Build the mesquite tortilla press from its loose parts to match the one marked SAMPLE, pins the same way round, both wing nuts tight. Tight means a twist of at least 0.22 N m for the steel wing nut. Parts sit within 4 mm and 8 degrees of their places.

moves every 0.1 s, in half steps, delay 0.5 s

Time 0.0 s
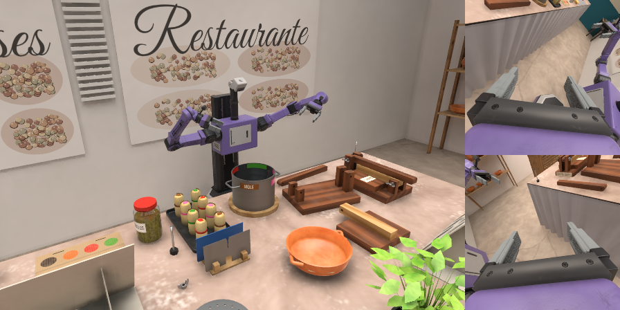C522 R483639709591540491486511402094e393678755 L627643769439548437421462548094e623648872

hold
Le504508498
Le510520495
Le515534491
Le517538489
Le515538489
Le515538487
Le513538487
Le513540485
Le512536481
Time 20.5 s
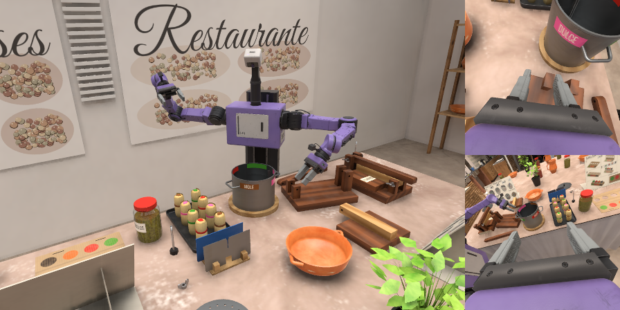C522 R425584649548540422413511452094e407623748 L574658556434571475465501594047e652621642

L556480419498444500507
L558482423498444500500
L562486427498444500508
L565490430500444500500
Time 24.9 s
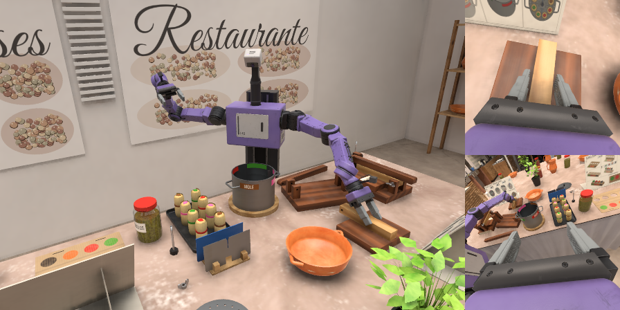C522 R425584648548540422413511452094e407623748 L635676500536571440414500449041e622625616

L500486500
L500470500
L500438500
L495404506498502500500e521468508
L472384524496508498500
L450376548496514500500
L427384566498518500500
L414394579498522500500
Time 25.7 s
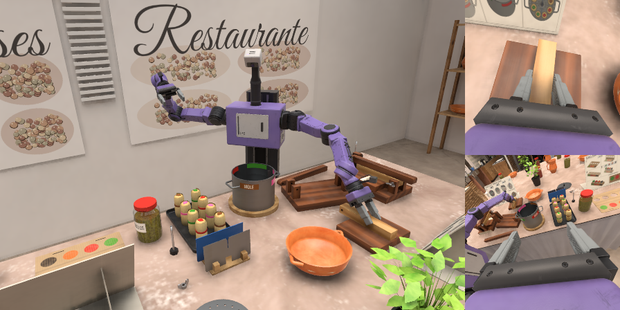C522 R425584648548540422413511452094e407623748 L635676500536571440414500449040e622624616

L407404586498524500500
L403408588496526500500
L401412590496526500500
L401414592498528500500
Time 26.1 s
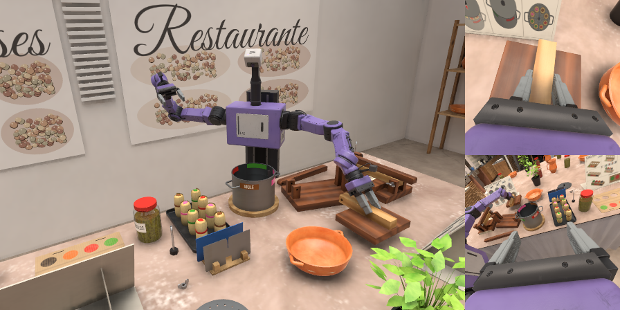C522 R425584648548540422413511452094e407623748 L632663502535571439413501451040e627619619

L399416595498528500500
L400418597498530500500
L398420599498532500500
L398424601496532500500
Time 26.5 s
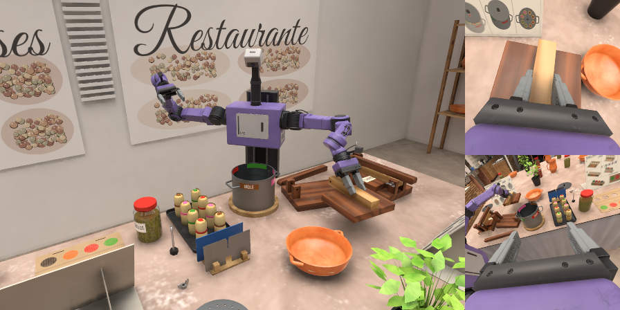C522 R425584648548540422413511452094e407623748 L619649514527572436408501462040e638614627

L398428601496534500500
L394432603496536500500
L390442603498540500500
L386450604498542500500e504498506
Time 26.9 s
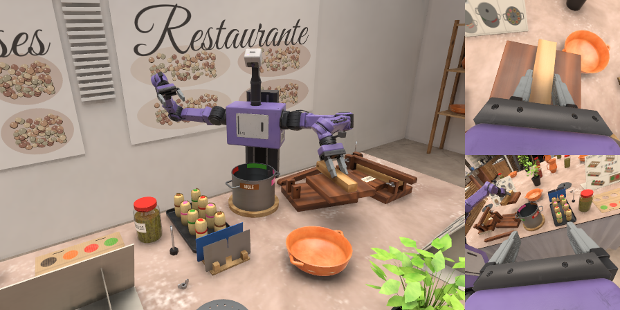C522 R425584648549540422413511452094e407623748 L603636529516572432403500477040e644611633

L382464604498546500500e500498502
L378476602498548500500
L378492598498550500500
L381502592498550500500
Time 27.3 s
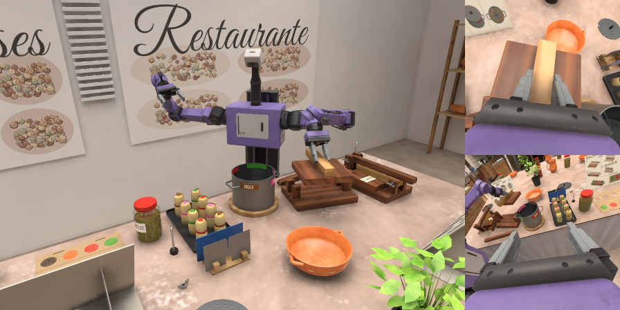C522 R425584648549540422413511452094e407623748 L590627542506571430400500492040e646610636

L392510581498546500500
L409514568498540500500
L432512552498530500500
L453506538498522500500
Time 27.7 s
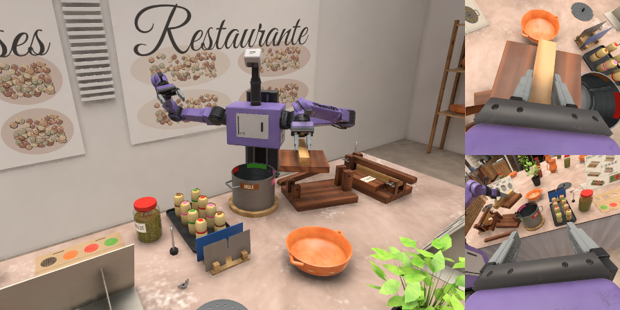C522 R425584648548540422413511452094e407623748 L573622557489571431401500515040e646609637

L472500524
hold
hold
hold
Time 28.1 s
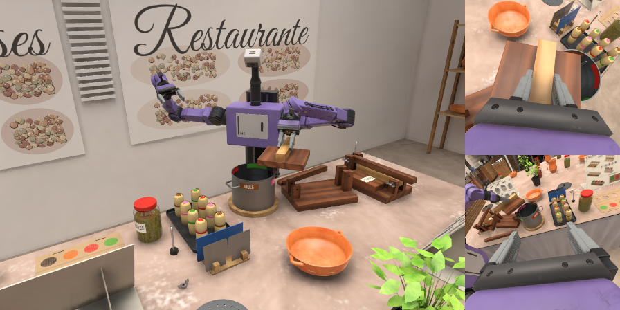C522 R425584648548540422413511452094e407623748 L556624569473571435408500538040e645609635

hold
hold
hold
hold
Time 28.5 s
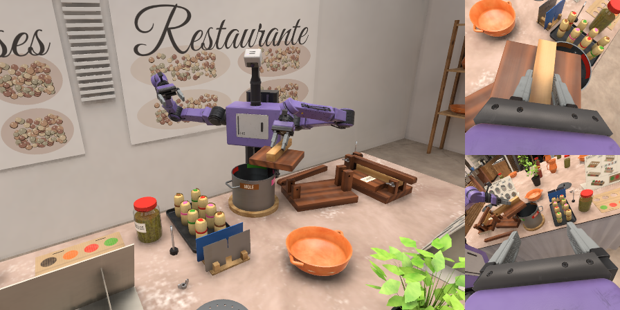C522 R425584648548540422413511452094e407623748 L550626573467571438412500547040e644608635

L500492506
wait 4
B499500497
B495500489
B490500475
R501498508 B484501459
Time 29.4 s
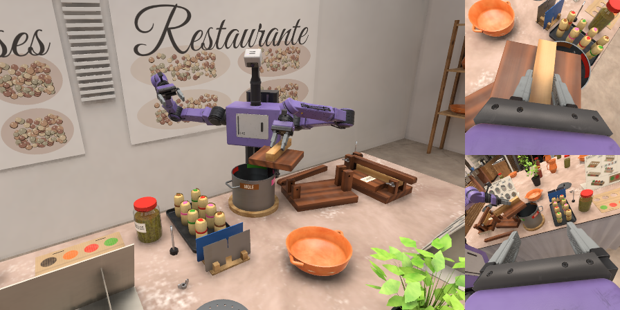C522 R425584648548540422413511452094e407623748 L550626574467571438412500547040e644608635

L497490508 B479501443
R497498510 B475502432
R499498508 B472502421
R498498506 L498492504 B469503413
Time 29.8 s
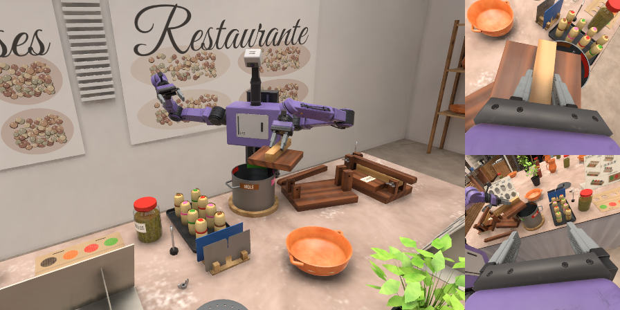C522 R424584651547541422412512453094e408623752 L548626574466571439413500549040e644608634

B467504408
B466504405
B466504408
R502500504 L502494504 B467504413
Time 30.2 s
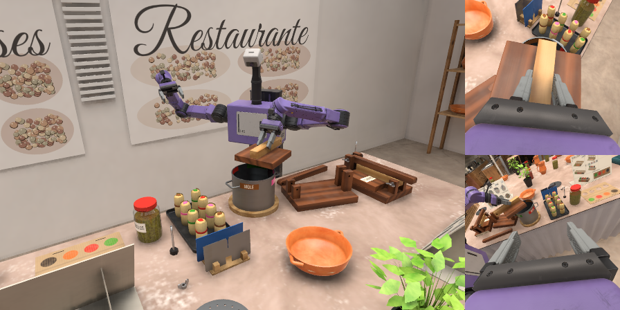C522 R420584675537540416407511465094e414623771 L532626583458571443420500559040e637608630

B469504419
L504494502 B472504428
R502498500 B475503438
B480503451
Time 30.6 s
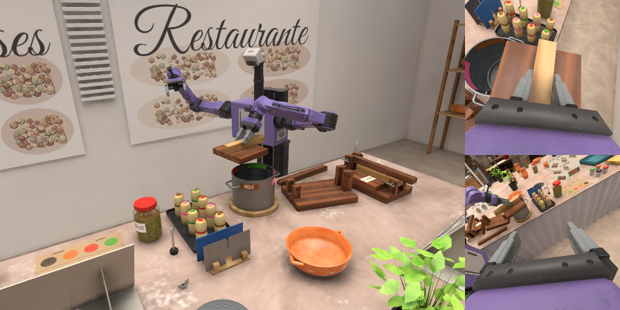C522 R418584721514540409401511490094e442623819 L502625603445571456438500578040e614608621

R502498496 L504494500498500502500 B485502465
L504496498 B491502479
L504496496
R500502496
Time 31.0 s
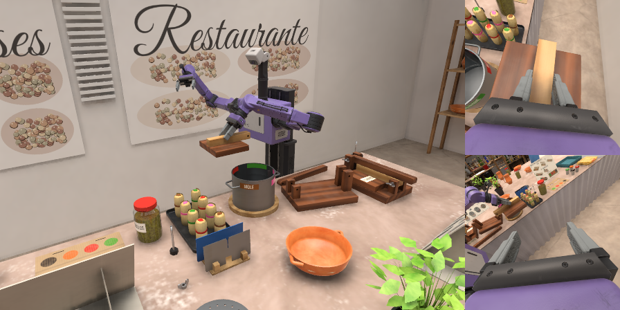C522 R425584753496540408401511509094e463624842 L486625622438571467453500588040e600608618

L504494498
R500500500
hold
hold
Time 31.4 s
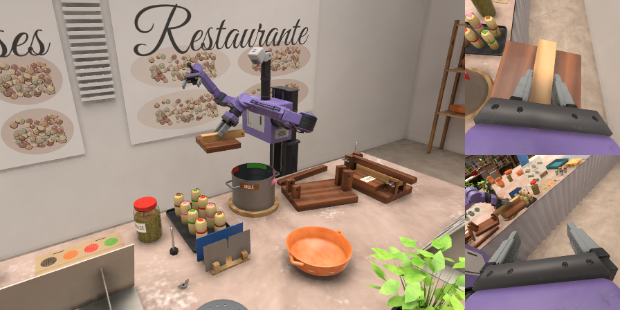C522 R431583769488540409402511518094e480623856 L479625632434570473462500592040e591608618

L502494502
hold
hold
hold
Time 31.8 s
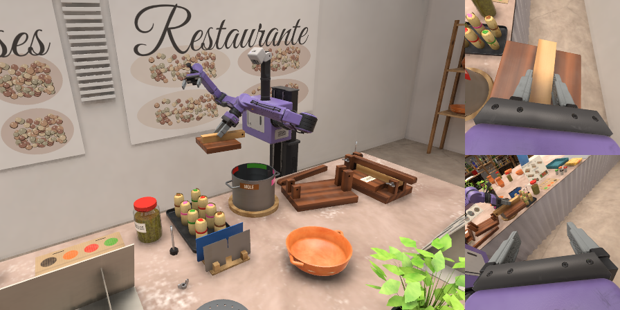C522 R431584768488540409402511518094e480623856 L480625631434570473462500592040e592608618

B500500500
B502500500
B506500500
B513500499
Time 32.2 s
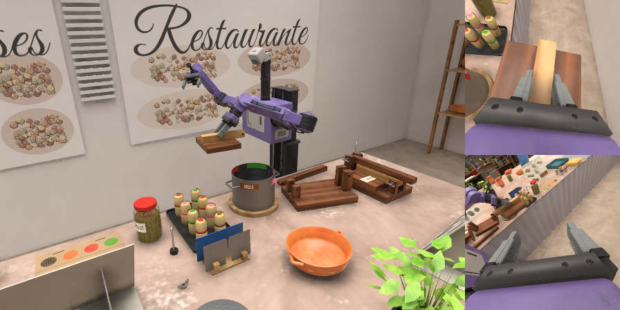C522 R431584768488540409402511518094e479623856 L480625631434570473462500592040e592608618

B521500498
B528500496
B534499494
B540499493
B546499494
B552499495
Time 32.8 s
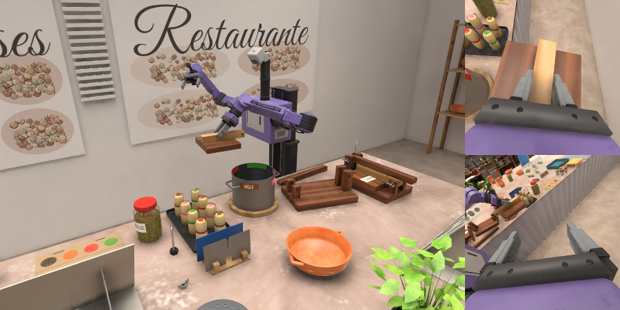C522 R428583765489540409402511517094e474623853 L478625629435570472461500592040e589608616

B557499496
B562499497
B566499498
B569499498
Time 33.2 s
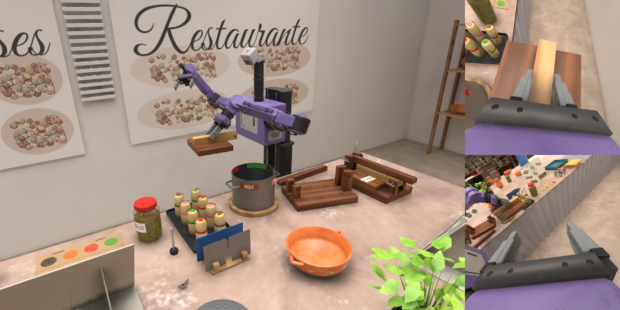C522 R417584759489540409402511517094e465623847 L467625622435570472461500592040e579608610

B572499499
B575499499
B577499500
B577499501
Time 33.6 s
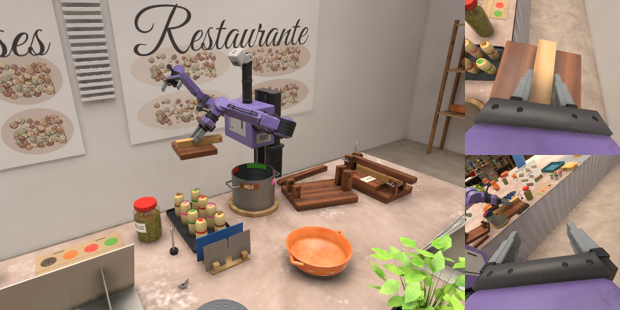C522 R398584747488540409402511517094e446623836 L447625611435570472461500592040e559608598

B577499501
B577499502
B577499502
B575499502
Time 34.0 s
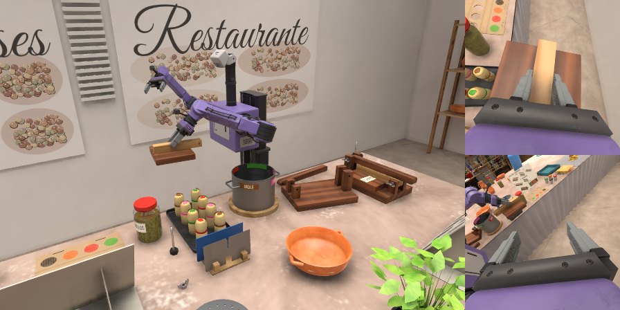C522 R373584733488540409402511518094e421623821 L421625597434570473462500592040e533608583

B573499502
B570500502
B566500502
B562500501
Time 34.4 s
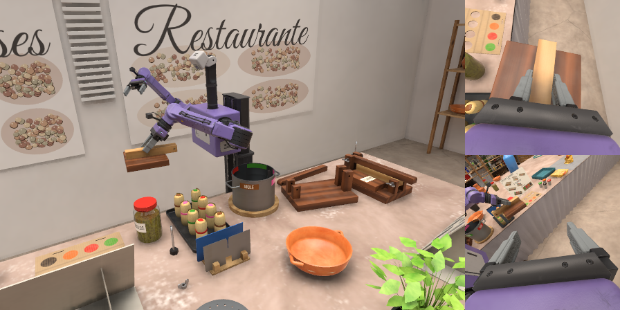C522 R342584715488540409402511518094e388623802 L390625579434570473462500592040e499608563

B558500500
B553500501
B547500500
B541500500
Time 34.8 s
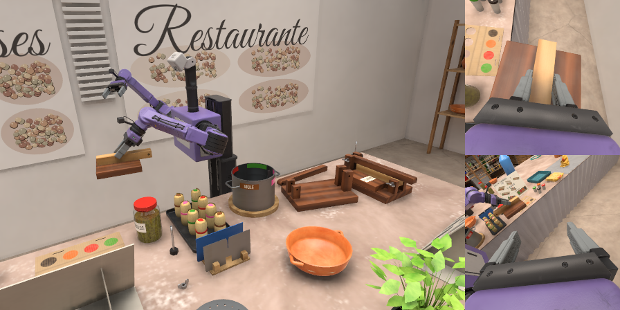C522 R319584702488540409402511518094e368623790 L367626565434570473462500592040e480608552

B535500500
B528500500
B522500500
B515500500
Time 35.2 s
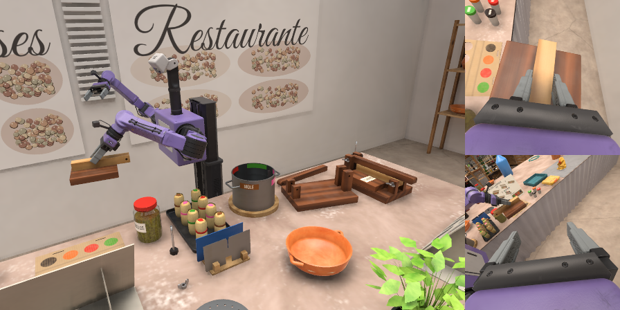C522 R298584689488540409402512518094e347623778 L347626553435570473462500592040e459608540

B508500500
hold
hold
hold
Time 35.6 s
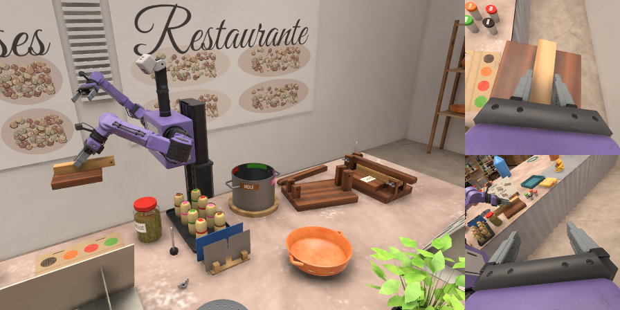C522 R284584681488540409402512518094e333623769 L333626545435571473462500592040e445608531

hold
hold
hold
hold
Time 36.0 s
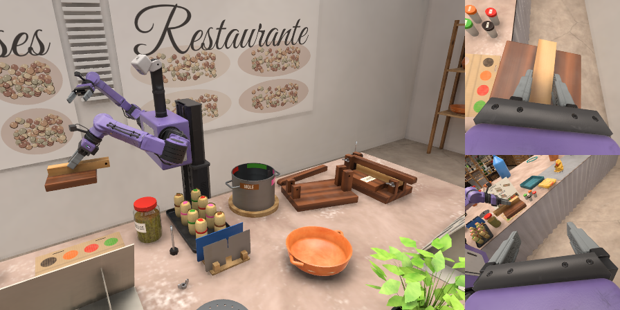C522 R282584679488540409402512518094e331623768 L331626543435570473461500592040e443608530

hold
hold
hold
B500500502
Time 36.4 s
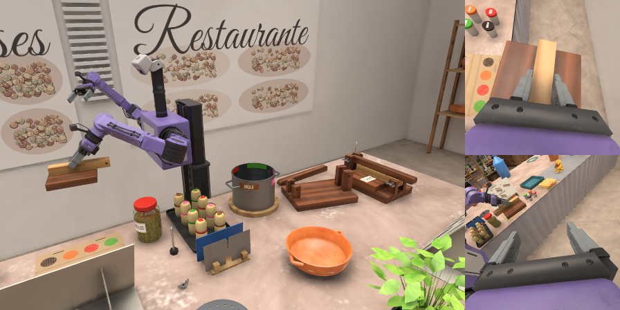C522 R282584680488540409402511518094e331623768 L331626543435570473462500592040e443608530

B501500507
B501500514
B502500522
L504494500 B503500529
R502498500 B504500536
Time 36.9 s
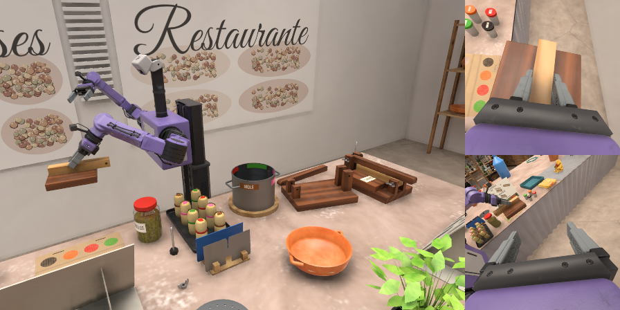C522 R282584680488540409402511518094e331623768 L331626543434570473462500592040e443608530

B504500543
L504494502 B504500549
R502500500 B505500555
B505500560
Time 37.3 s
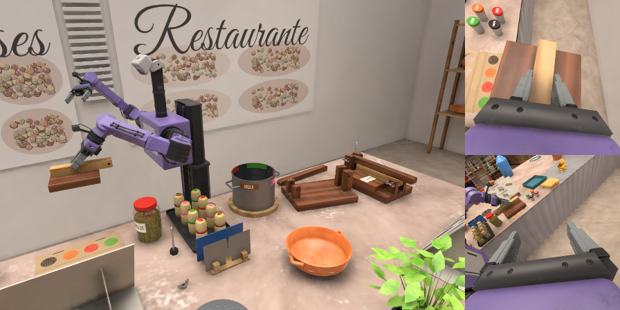C522 R281584672493540409401511512094e325623763 L337625538436570469457500590040e450608531

R502500500 L504494502 B506500566
B506500571
B507501575
B507501579
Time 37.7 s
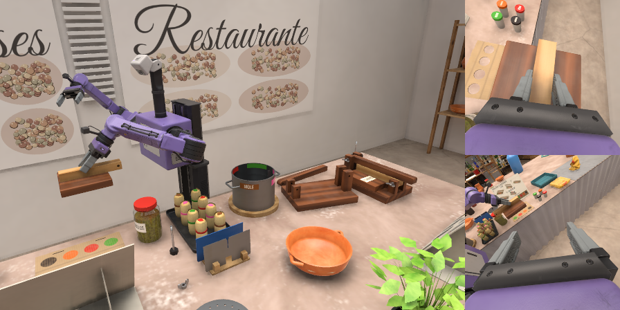C522 R279584653505540409401511499094e310623749 L353626528441570461445500583040e466609536

R502498502 B508501582
B508501585
L502492504 B508501587
B508501589
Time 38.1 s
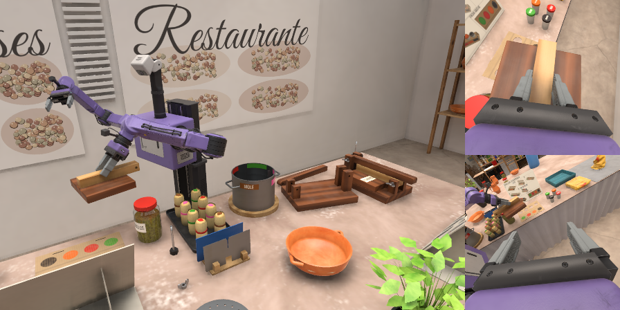C522 R282584624523540411403511480094e293623725 L379626517450570450430500571040e488609547

B508501590
B509501591
B508501590
B508501589
